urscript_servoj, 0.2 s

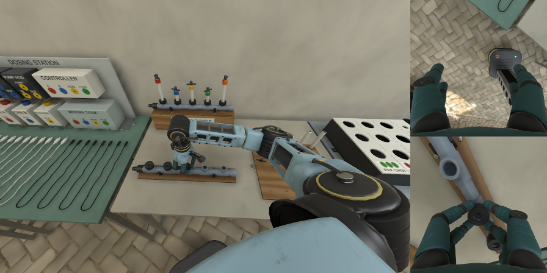R joints 53 36 -63 107 -118 101 120, 435 -121 867, 0 1 -100, -52 85 1, 13, tips 20 -14 130, 19 15 131, -19 14 130, -19 -15 131. L joints 118 95 -95 127 -77 110 -56, 328 377 1068, 0 0 -100, 0 -100 0, 112, tips 19 66 131, 19 -66 131, -19 -66 131, -19 66 131. Torso joints 689. Base. Head -29 47. Camera 122 -38 1389, 59 -34 -73, -49 -87 0
servoj([0.9170, 0.6218, -1.0953, 1.8649, -2.0537, 1.7566, 2.0916]) # right
rq_move(225) # right
set_thumb([0.020, -0.014, 0.130]) # right
set_index([0.019, 0.015, 0.131]) # right
set_middle([-0.019, 0.014, 0.130]) # right
set_ring([-0.019, -0.015, 0.131]) # right
servoj([2.0680, 1.6540, -1.6520, 2.2090, -1.3484, 1.9249, -0.9741]) # left
rq_move(0) # left
set_thumb([0.019, 0.066, 0.131]) # left
set_index([0.019, -0.066, 0.131]) # left
set_middle([-0.019, -0.066, 0.131]) # left
set_ring([-0.019, 0.066, 0.131]) # left
set_torso([0.689])
set_base([0.000, 0.000, 0.0000])
set_head([-0.5125, 0.8179])

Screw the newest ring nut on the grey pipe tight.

servoj([0.9112, 0.6172, -1.0872, 1.8623, -2.0594, 1.7637, 2.1611]) # right
rq_move(212) # right
set_thumb([0.020, -0.018, 0.130]) # right
set_index([0.019, 0.019, 0.131]) # right
set_middle([-0.019, 0.018, 0.130]) # right
set_ring([-0.019, -0.019, 0.131]) # right
set_base([0.000, 0.000, -0.0001])
set_head([-0.5112, 0.8179])
